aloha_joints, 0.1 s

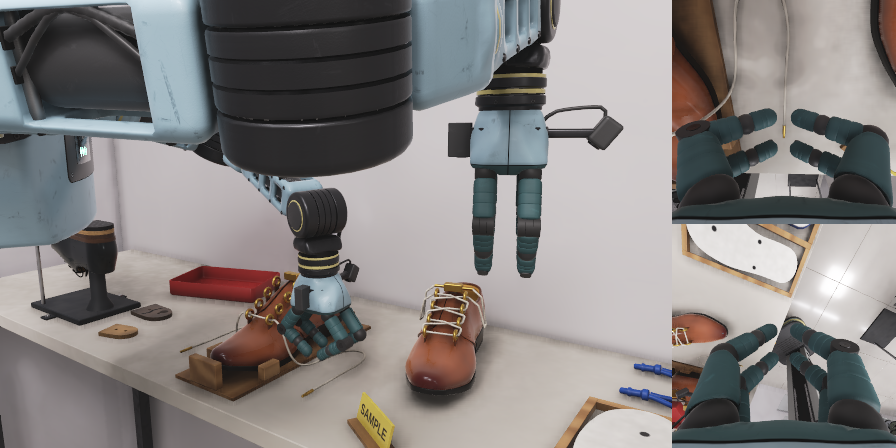R joints 82 51 -72 96 -94 103 -12, 499 -245 265, 0 0 -100, -56 -83 0, 12, tips 19 -14 131, 19 14 131, -19 14 131, -19 -14 131. L joints 75 30 -105 101 70 -72 -158, 414 82 42, 2 2 -100, 58 -81 0, 12, tips 19 14 109, 19 -14 109, -19 -14 109, -19 14 109. Torso joints 771. Base. Camera 195 -695 396, 29 94 -18, 95 -30 -2
[1.311, 0.521, -1.825, 1.770, 1.226, -1.263, -2.751, 0.10, 0.019, 0.014, 0.109, 0.019, -0.014, 0.109, -0.019, -0.014, 0.109, -0.019, 0.014, 0.109, 1.436, 0.886, -1.251, 1.680, -1.637, 1.795, -0.208, 0.11, 0.019, -0.014, 0.131, 0.019, 0.014, 0.131, -0.019, 0.014, 0.131, -0.019, -0.014, 0.131, 0.771, 0.000, 0.000, 0.000]

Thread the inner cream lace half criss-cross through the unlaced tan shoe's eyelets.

[1.296, 0.513, -1.833, 1.751, 1.213, -1.248, -2.754, 0.10, 0.019, 0.014, 0.109, 0.019, -0.015, 0.109, -0.019, -0.014, 0.109, -0.019, 0.014, 0.109, 1.436, 0.886, -1.251, 1.680, -1.637, 1.795, -0.208, 0.11, 0.019, -0.014, 0.130, 0.019, 0.014, 0.131, -0.019, 0.014, 0.131, -0.019, -0.014, 0.131, 0.771, 0.000, 0.000, 0.000]
